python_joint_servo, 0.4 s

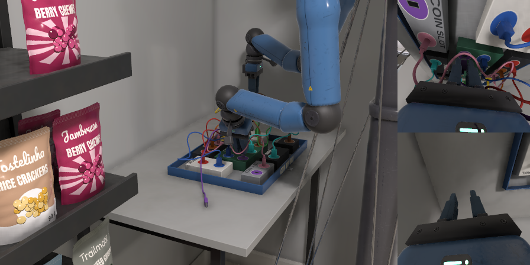R joints 29 17 89 0 -106 -34, 481 -435 943, 0 0 -100, -10 99 0, 32. L joints -17 -16 110 28 -85 -73, 326 32 881, 0 -49 -87, 100 0 0, 16. Torso joints 787. Base. Camera -293 1459 1468, 45 -83 -33, -88 -48 -1
right.servo_j([0.501, 0.296, 1.553, 0.003, -1.847, -0.601])
right.gripper.move(0.032)
left.servo_j([-0.294, -0.275, 1.912, 0.488, -1.484, -1.277])
left.gripper.move(0.016)
torso.move(0.787)
base.move(0.000, 0.000, 0.000)

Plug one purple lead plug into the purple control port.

left.servo_j([-0.290, -0.270, 1.878, 0.491, -1.460, -1.294])
left.gripper.move(0.000)
